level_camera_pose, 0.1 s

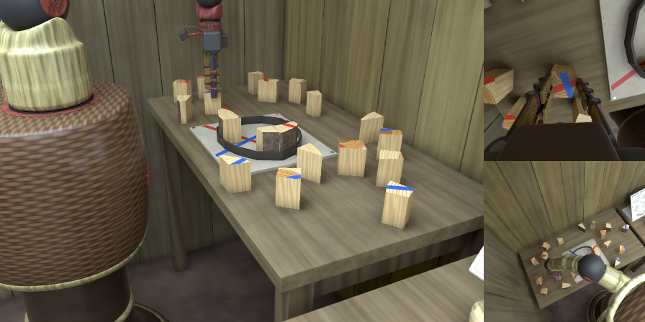R -95 418 1347, 0 100 -1, 16 -1 -99, 45. Base. Camera 497, -1 44 90, 100 1 0
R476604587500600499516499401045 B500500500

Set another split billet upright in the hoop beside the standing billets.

R476602587500600500516500401040
